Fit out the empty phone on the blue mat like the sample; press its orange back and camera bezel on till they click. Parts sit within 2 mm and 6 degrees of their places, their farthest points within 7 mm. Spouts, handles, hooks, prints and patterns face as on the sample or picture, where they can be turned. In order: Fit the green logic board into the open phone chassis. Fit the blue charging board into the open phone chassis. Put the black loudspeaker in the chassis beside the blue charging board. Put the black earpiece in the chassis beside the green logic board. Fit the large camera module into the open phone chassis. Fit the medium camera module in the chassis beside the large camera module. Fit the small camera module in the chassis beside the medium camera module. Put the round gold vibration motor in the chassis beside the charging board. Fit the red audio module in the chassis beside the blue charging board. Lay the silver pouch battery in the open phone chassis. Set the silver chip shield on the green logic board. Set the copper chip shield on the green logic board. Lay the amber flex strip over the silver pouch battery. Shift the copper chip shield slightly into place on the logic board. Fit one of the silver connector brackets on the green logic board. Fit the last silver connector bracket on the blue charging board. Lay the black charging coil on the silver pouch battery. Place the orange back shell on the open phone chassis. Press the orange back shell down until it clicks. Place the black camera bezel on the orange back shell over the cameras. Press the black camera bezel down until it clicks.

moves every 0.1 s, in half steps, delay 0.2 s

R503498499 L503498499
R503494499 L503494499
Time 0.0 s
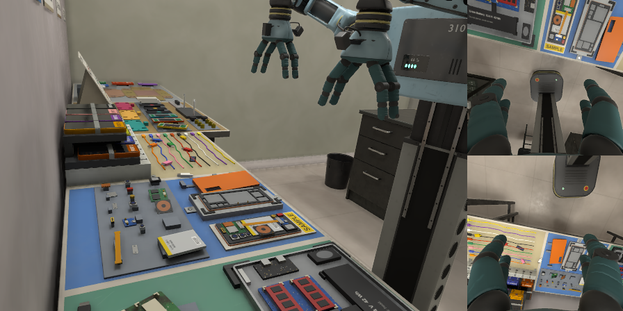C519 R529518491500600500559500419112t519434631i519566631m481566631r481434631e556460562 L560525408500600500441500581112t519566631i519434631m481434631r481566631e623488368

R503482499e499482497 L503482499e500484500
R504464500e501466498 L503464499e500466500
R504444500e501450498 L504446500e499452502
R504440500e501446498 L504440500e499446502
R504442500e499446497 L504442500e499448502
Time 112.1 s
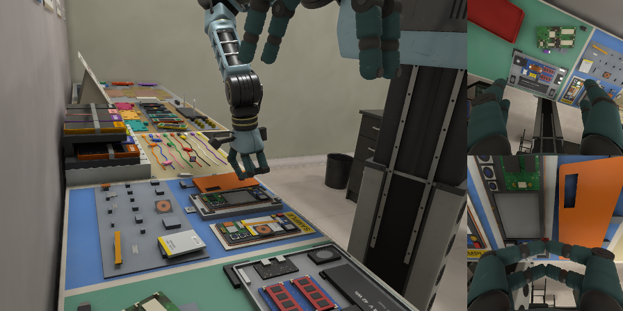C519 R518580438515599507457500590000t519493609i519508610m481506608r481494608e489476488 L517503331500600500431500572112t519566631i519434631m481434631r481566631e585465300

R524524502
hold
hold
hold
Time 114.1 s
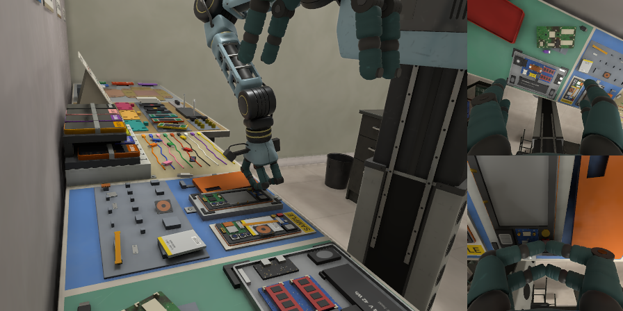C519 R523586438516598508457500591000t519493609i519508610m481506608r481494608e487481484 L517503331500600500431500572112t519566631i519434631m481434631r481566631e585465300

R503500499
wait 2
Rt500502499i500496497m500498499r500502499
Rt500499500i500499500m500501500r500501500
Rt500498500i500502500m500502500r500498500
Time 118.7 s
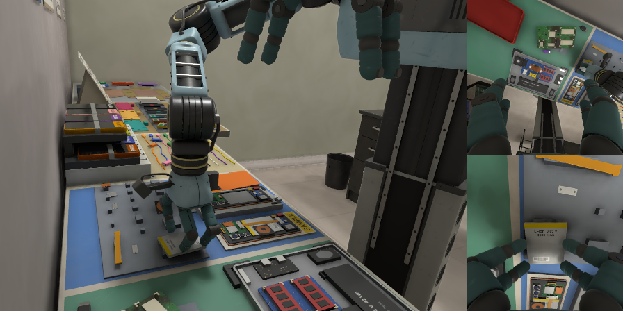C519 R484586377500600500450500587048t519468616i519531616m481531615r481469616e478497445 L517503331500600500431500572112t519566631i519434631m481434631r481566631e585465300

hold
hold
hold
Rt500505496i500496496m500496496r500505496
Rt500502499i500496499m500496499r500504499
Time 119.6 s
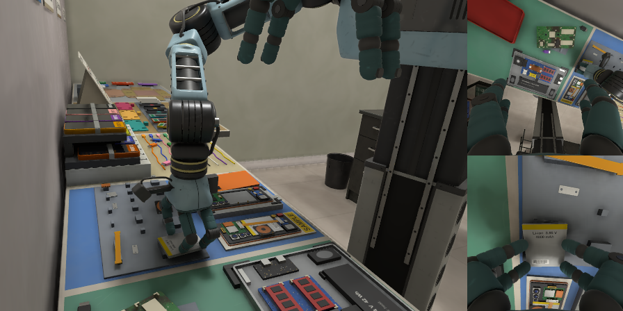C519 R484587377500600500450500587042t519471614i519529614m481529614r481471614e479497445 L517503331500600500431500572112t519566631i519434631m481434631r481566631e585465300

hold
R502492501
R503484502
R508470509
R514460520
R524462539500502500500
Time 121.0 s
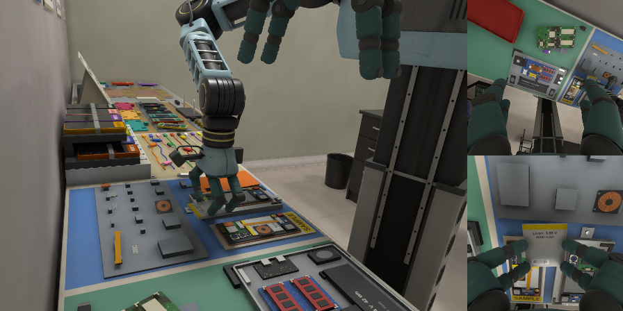C519 R497580401499600499454500589042t519471614i519529614m481529614r481471614e480489469 L517503331500600500431500572112t519566631i519434631m481434631r481566631e585466300

R560504598
R551510581500504500500
R540518564
R524522539
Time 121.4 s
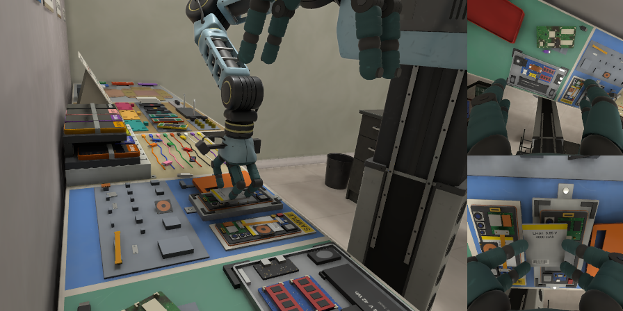C519 R507580418500600499456501590042t519471614i519529614m481529614r481471614e485483480 L517503331500600500431500572112t519566631i519434631m481434631r481566631e585466300

R512522519503502499500
hold
R503508502
hold
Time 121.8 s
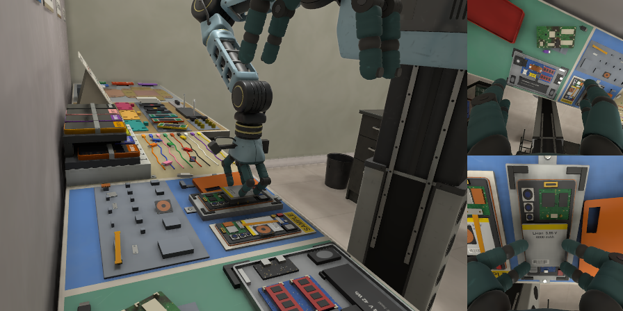C519 R510584425500600500458500591042t519471614i519529614m481529614r481471614e486484481 L517503331500600500431500572112t519566631i519434631m481434631r481566631e585466300

hold
R503498499
hold
hold
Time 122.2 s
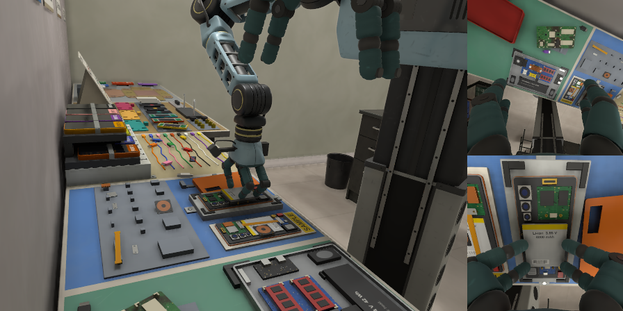C519 R511584425500600500458500591042t519471614i519529614m481529614r481471614e486484481 L517503331500600500431500572112t519566631i519434631m481434631r481566631e585466300

hold
R503500499
R502502501
R502506501501500498500
R502506501
R501506498
R501506498
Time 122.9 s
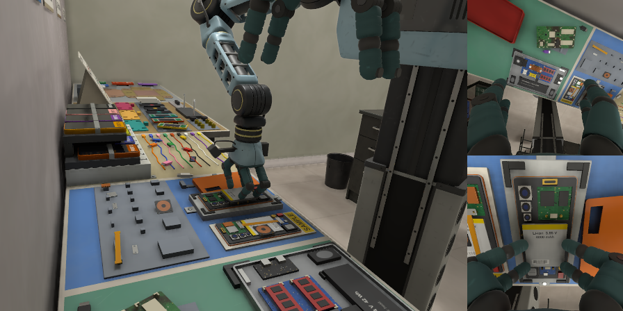C519 R510585425501600500458500591042t519471614i519529614m481529614r481471614e486484481 L517503331500600500431500572112t519566631i519434631m481434631r481566631e585466300

R502504497
hold
R503500502
R504498505
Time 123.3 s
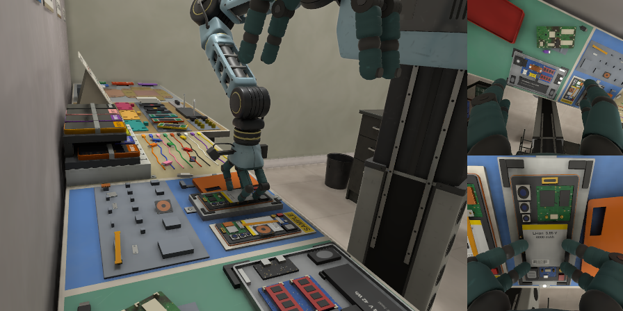C519 R510586425501600501458500591042t519471613i519529614m481529614r481471614e486485481 L517503331500600500431500572112t519566631i519434631m481434631r481566631e585466300

hold
R502498501
R501500498
hold
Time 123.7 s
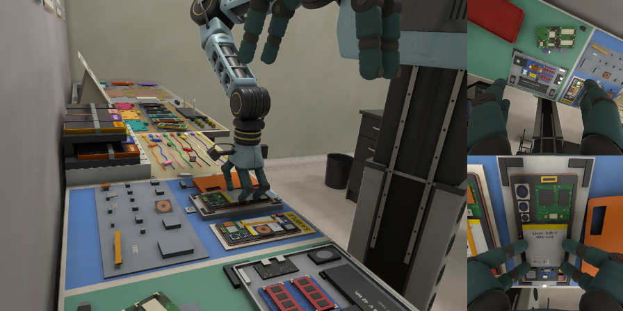C519 R511586425501600501458500591042t519471613i519529614m481529614r481471614e486485481 L517503331500600500431500572112t519566631i519434631m481434631r481566631e585466300

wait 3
Rt500503499i500494498m500494497r500506498
Rt500501499i500498499m500498499r500502499
R503498499t500498502i500502502m500502502r500498502
R503490499t500497502i500503502m500503502r500497502
R503484499
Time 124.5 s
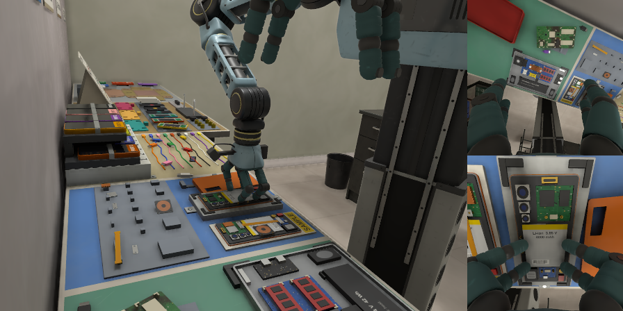C519 R510586425501600501458500591043t519471613i519529614m481529614r481471614e486485481 L517503331500600500431500572112t519566631i519434631m481434631r481566631e585466300

hold
hold
R502496501
hold
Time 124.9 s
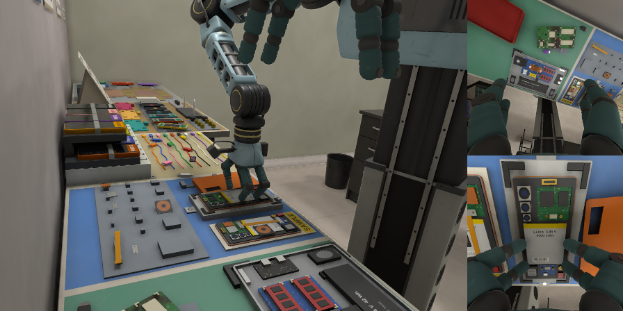C519 R510584425501600501458500591048t519468615i519532616m481532616r481468616e486484481 L517503331500600500431500572112t519566631i519434631m481434631r481566631e585466300

hold
hold
R503492499500498500500t500510493i500490493m500490493r500509493
R497484501500496500500
R484478500501488498500t500509496i500491495m500491495r500509495
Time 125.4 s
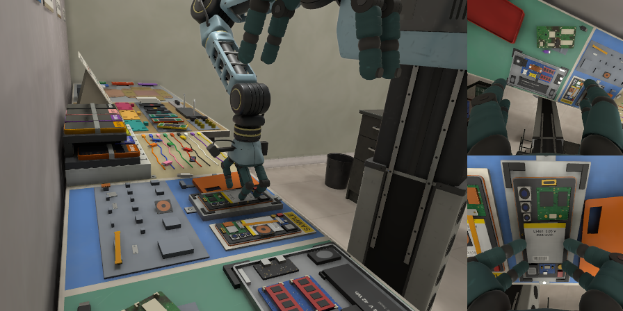C519 R510584425501600501458500591047t519469615i519532615m481532615r481468616e486484481 L517503331500600500431500572112t519566631i519434631m481434631r481566631e585466300

R465476501502480497500t500507499i500492498m500492498r500509498
R446480502503470495500r500506499
R431486505504462493500t500501499i500498499m500498499r500502499
R422492504507456492500t500503499i500496498m500496498r500504498
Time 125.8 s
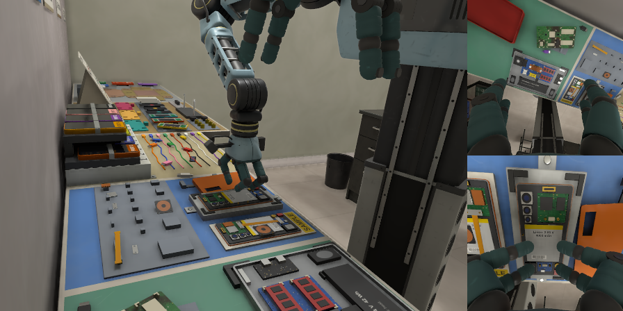C519 R507581425502600501451500587023t519481609i519520609m481520609r481480610e486480483 L517503331500600500431500572112t519566631i519434631m481434631r481566631e585466300

R420496503507454492500t500501500i500499500m500499500r500501500
R423498502507452492500
R426498502508452493500r500500501
R427498503507452495500e485502478
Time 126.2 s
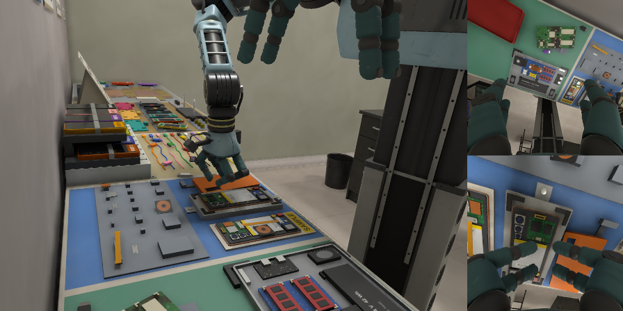C519 R494580426506600506431500573018t519483609i519517608m481517608r481483609e485478483 L517503331500600500431500572112t519566631i519434631m481434631r481566631e585466300

R429498504509452496500
R430498502509452496500
R432498503509452496500
R435498502509452496500
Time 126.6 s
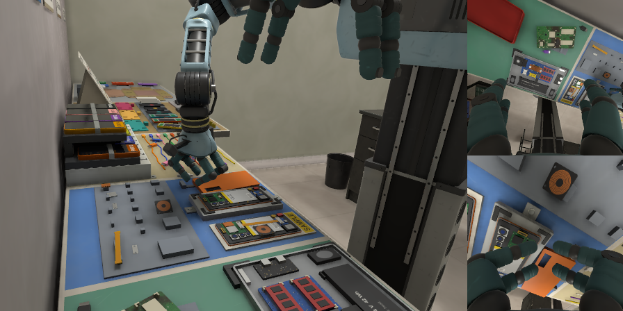C519 R481580426507599512414500551018t519483609i519517609m481517609r481483609e483479479 L517503331500600500431500572112t519566631i519434631m481434631r481566631e585465300

R434498504510452499500
R434500504510452499500
R434498504512452500500
R433498501510452499500
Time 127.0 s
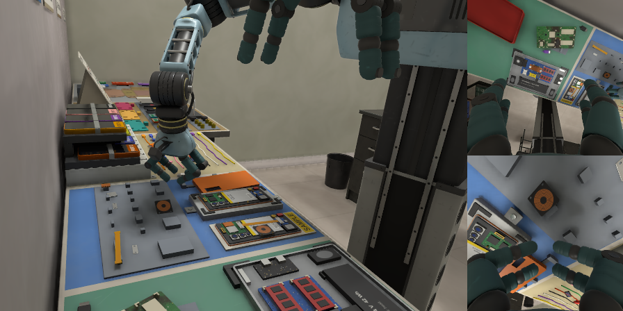C519 R470580427505598519403500526018t519483609i519517609m481517609r481483609e481480475 L517503331500600500431500572112t519566631i519434631m481434631r481566631e585465300

R433498501512452500500
R432498503511452501500
R429498504510452503500
R427498503510452503500
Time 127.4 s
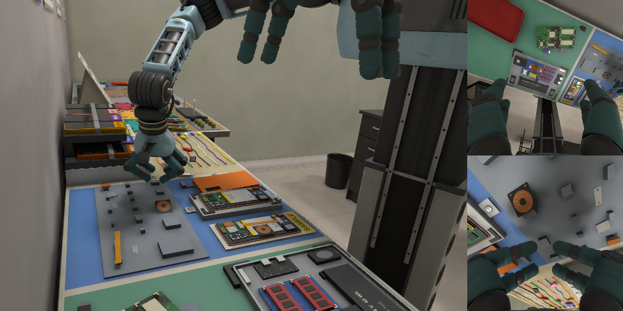C519 R458580427500597526400501498018t519483609i519517609m481517609r481483609e479482471 L517503331500600500431500572112t519566631i519434631m481434631r481566631e585465300

R425500503510452503500
R424502505511452504500
R424504505509454505500
R434512504509460505500
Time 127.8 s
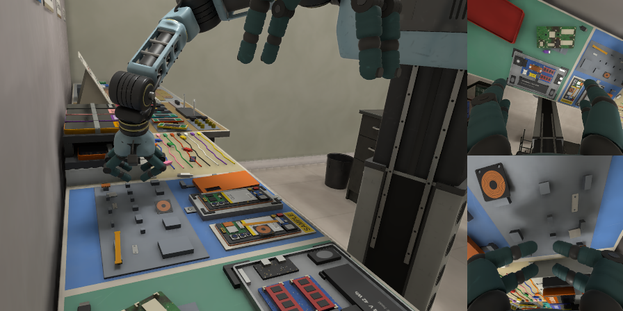C519 R445580427491595530404500471018t519483609i519517609m481517609r481483609e478483466 L517503331500600500431500572112t519566631i519434631m481434631r481566631e585465300

R446520502506466506500
R467524502504478505500
R484524500502486504500
R497516501
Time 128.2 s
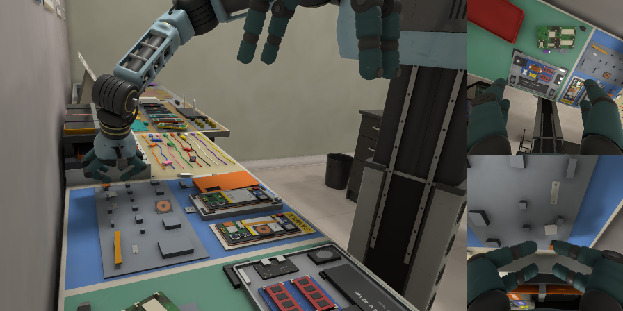C519 R434582428483593532412501452018t519483609i519517609m481517609r481483609e477485463 L517503331500600500431500572112t519566631i519434631m481434631r481566631e585465300

hold
hold
R503498499
R503498499
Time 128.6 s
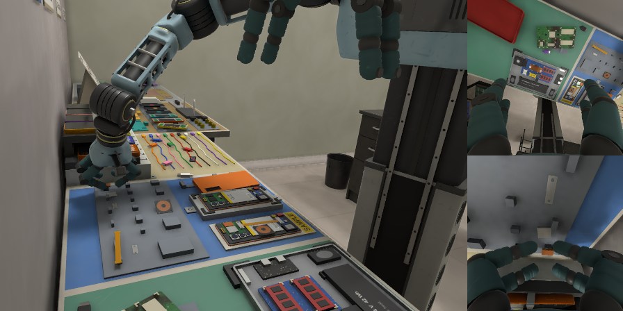C519 R432585428480593532415500447018t519483609i519517609m481517609r481483609e477487461 L517503331500600500431500572112t519566631i519434631m481434631r481566631e585465300

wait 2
R503504499
R504508500
R504514500
R503516499500502500500
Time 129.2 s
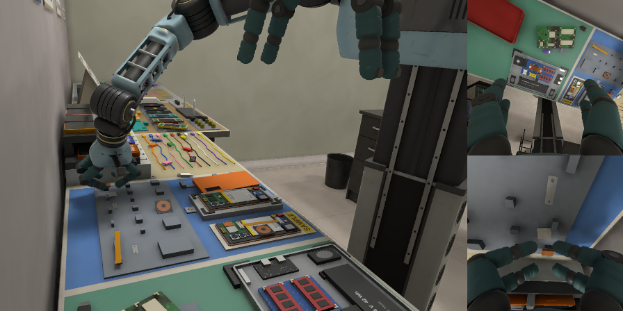C519 R432586428480593532415500447018t519483609i519517609m481517609r481483609e477487461 L517503331500600500431500572112t519566631i519434631m481434631r481566631e585465300

R503514499
R503510499
hold
hold
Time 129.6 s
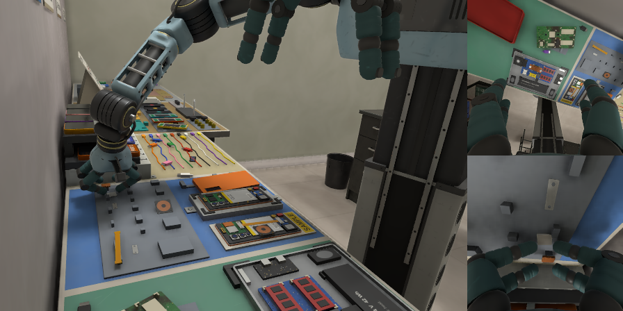C519 R432588428480593532415500447018t519483609i519517609m481517609r481483609e477488459 L517503331500600500431500572112t519566631i519434631m481434631r481566631e585465300

hold
Rt500505500i500495500m500495500r500505500
hold
Rt500505500i500495500m500495500r500505500
Rt500501500i500499500m500499500r500501500
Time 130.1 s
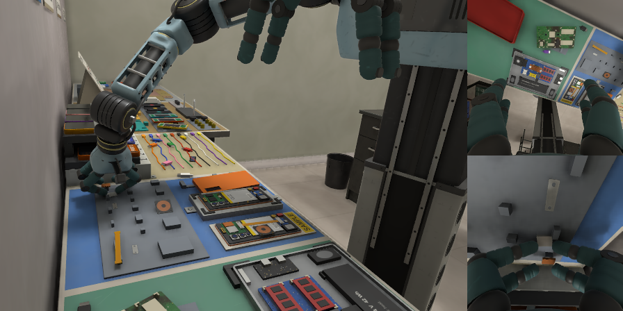C519 R432589428480593532415500447012t519487609i519514609m481514609r481486609e477489459 L517503331500600500431500572112t519566631i519434631m481434631r481566631e585465300

Rt500502499i500497498m500497498r500503498
Rt500503497i500494496m500495496r500505496
Rt500504497
Rm500496498r500504498
R503496499
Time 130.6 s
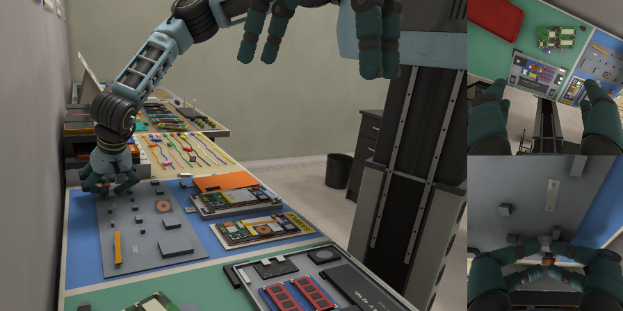C519 R432589428480593532415500447009t519488609i519513609m481509606r481491606e477489459 L517503331500600500431500572112t519566631i519434631m481434631r481566631e585465300

R503490499m500499500
R504480500
R507466499500508500500
R514458499500516500500
R530456496500528500500
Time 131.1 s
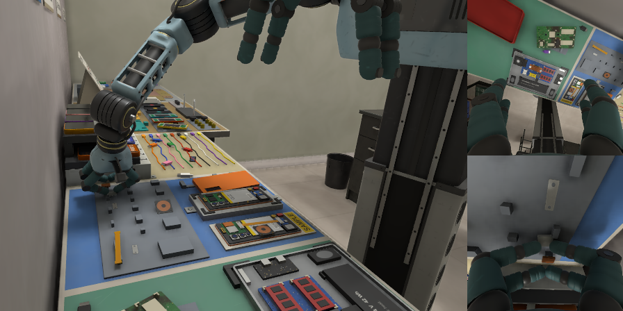C519 R432587428480593532415500447009t519488609i519513609m481507606r481493606e477487460 L516503331500600500431500572112t519566631i519434631m481434631r481566631e585465300

R547464494500534500500
R559474492500542500500
R568484490500546500500
R571492492500548500500
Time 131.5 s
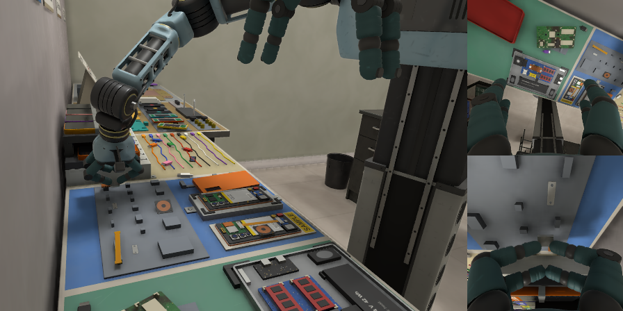C519 R437581427485593534408500461009t519488609i519513609m481507606r481493606e477485463 L517503331500600500431500572112t519566631i519434631m481434631r481566631e585465300

R571496492501548498500e497498494
R569498491501548498500e498502495
R568498490501550498500e499500497
R567498492500550500500
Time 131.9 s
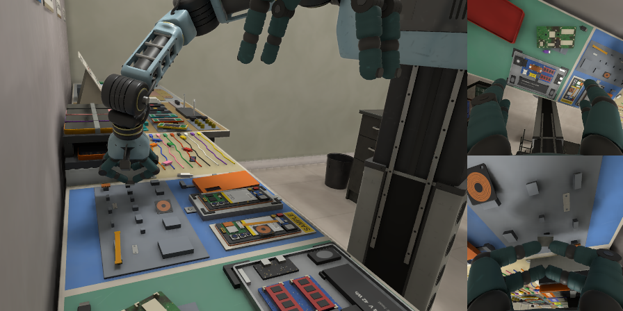C519 R447580426494593536401499484009t519488609i519513609m481507606r481493606e477485464 L517503331500600500431500572112t519566631i519434631m481434631r481566631e585465300

R564498492500550500500
R564498492500548500500
R564498492501548498500
R564498492501548498500
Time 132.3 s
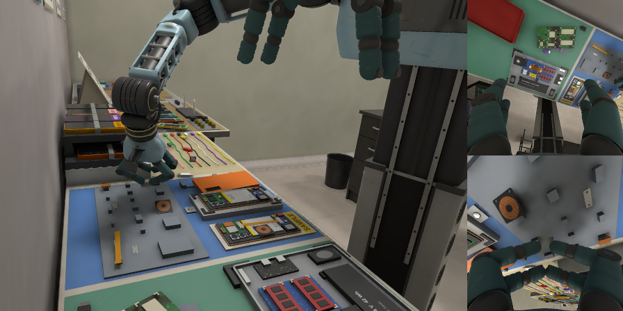C519 R460580425505593537401499516009t519488609i519513609m481507606r481493606e477485464 L517503331500600500431500572112t519566631i519434631m481434631r481566631e585466300

R561498493500550500500
R564498492500550500500
R566500493498550499500
R567498492498548499500
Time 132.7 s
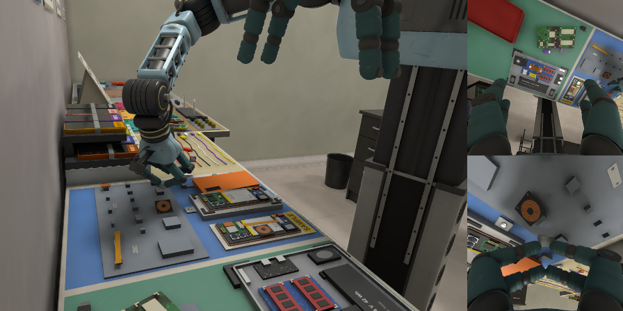C519 R469580423514593535408500539009t519488609i519513609m481507606r481493606e478485466 L517503331500600500431500572112t519566631i519434631m481434631r481566631e585466300

R567498492498548499500
R568498493500548500500t500504498i500493495
R571500492501550498500
R575500494501548498500
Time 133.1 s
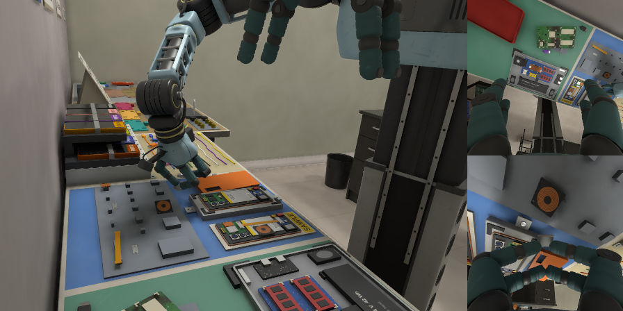C519 R481580422524593528425500566009t519488609i519513609m481507606r481493606e479485470 L517503331500600500431500572112t519566631i519434631m481434631r481566631e585466300

R574502491501546498500
R569504491500540500500
R559510494500534500500
R540514498500524500500
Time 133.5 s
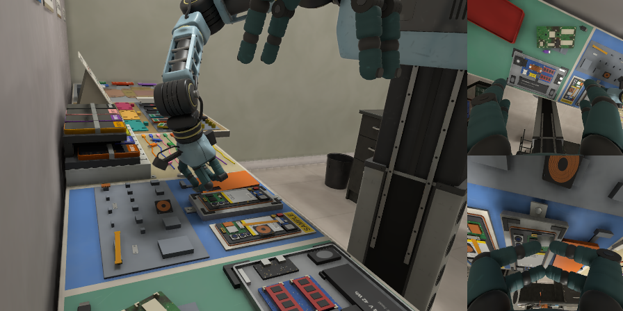C519 R491580421531593521443500582009t519488609i519513609m481507606r481493606e480485472 L517503331500600500431500572112t519566631i519434631m481434631r481566631e585466300

R523518499
R510514499
hold
hold
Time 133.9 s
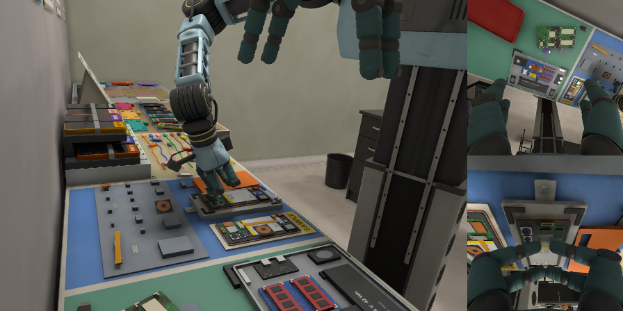C519 R499582420534593516457500590009t519488609i519513609m481507606r481493606e481486473 L517503331500600500431500572112t519566631i519434631m481434631r481566631e585466300

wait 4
R502500501
R502502501498500499500
R502504501
R502506501
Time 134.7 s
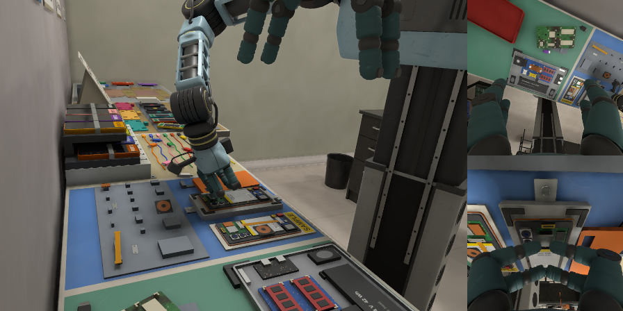C519 R499583420534593516457500590009t519488609i519513609m481507606r481493606e481486473 L517503331500600500431500572112t519566631i519434631m481434631r481566631e585466300

R502506501
R502506501
R502506501
hold
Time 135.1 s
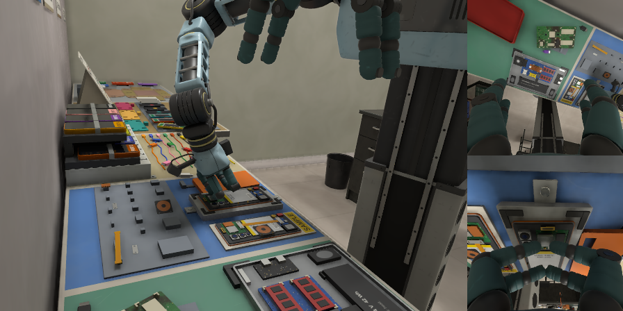C519 R499584420534593515457501590009t519488609i519513609m481507606r481493606e481487473 L517503331500600500431500572112t519566631i519434631m481434631r481566631e585466300

R504506500
R504508500
R504510500
R503510499
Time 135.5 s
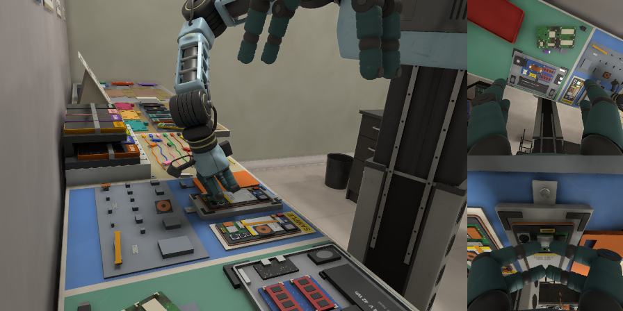C519 R499585420534593515457501590009t519488609i519513609m481507606r481493606e481487472 L517503331500600500431500572112t519566631i519434631m481434631r481566631e585466300

R502512501
R502514501
R502514501
hold
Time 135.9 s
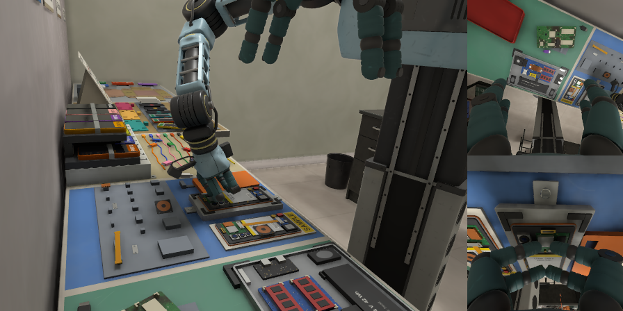C519 R499586420533593515457501590010t519488608i519514608m481507606r481493606e481487472 L517503331500600500431500572112t519566631i519434631m481434631r481566631e585466300

R502508501i500493498
R502502501
R502500501
R502498501
R503498502
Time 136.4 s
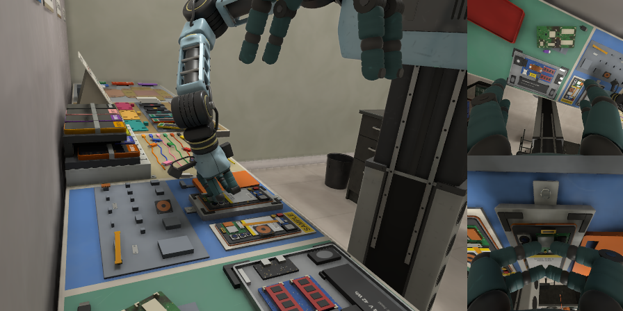C519 R499586420533593515457501590010t519488608i519514608m481507606r481493606e481487472 L517503330500600500431500572112t519566631i519434631m481434631r481566631e585466300

hold
hold
hold
hold
hold
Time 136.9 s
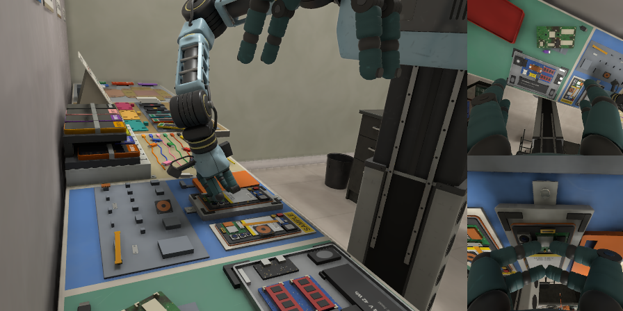C519 R499585420534593515457501590009t519488609i519513609m481507606r481493606e481487472 L517503331500600500431500572112t519566631i519434631m481434631r481566631e585466300

hold
hold
Rt500502499i500497499
Rt500499500i500501500r500499500
Rt500497500i500503500m500503500r500497500
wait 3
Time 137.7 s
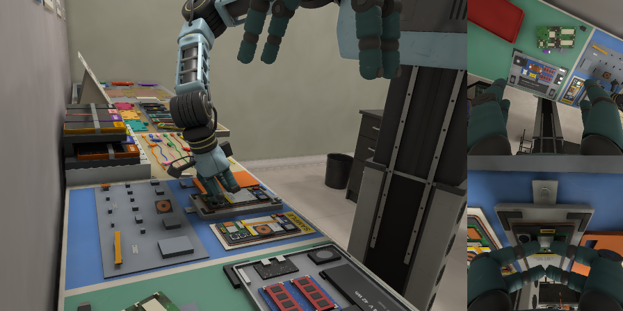C519 R499585420534593515457501590013t519486609i519514608m481509606r481491606e481487472 L517503331500600500431500572112t519566631i519434631m481434631r481566631e585466300

R503494499i500502501
R503486499i500503501
R495476502500494500500
R481470505500486500500i500499500m500502500r500497500
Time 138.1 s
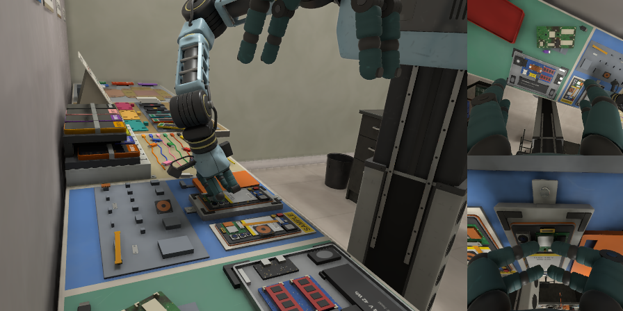C519 R499585420534593515457501590015t519485609i519516609m481510606r481490606e481487473 L517503331500600500431500572112t519566631i519434631m481434631r481566631e585466300

R460472510499476502500i500498500m500503502r500496502
R443478511499466502500m500504502r500496502
R430486513498460503500m500503502r500497502
R423492514498454503500
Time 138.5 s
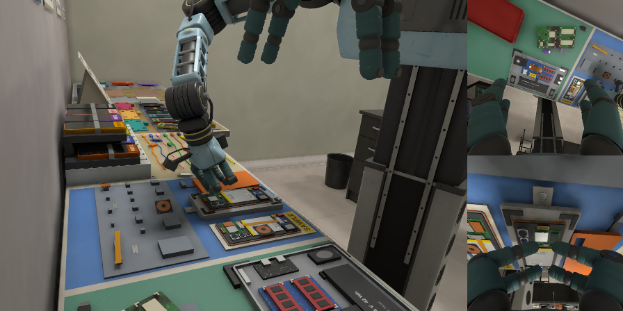C519 R495581421533593518450501586015t519485609i519516609m481512607r481487607e481485473 L517503331500600500431500572112t519566631i519434631m481434631r481566631e585466300

R424496517500452504500m500501501r500499501
R427498516498452503500m500501501
R429498515497452505500
R432498514497452505500e492494486
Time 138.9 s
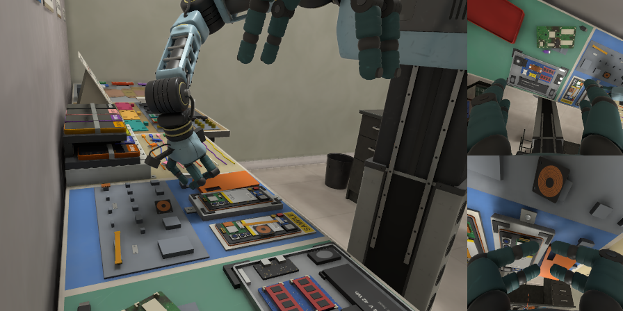C519 R480580424525594525427501568014t519485609i519515609m481515608r481485609e480484472 L516503331500600500431500572112t519566631i519434631m481434631r481566631e585466300

R432498514497452505500
R432498514498452503500
R432498514496452502500
R435498514496452502500
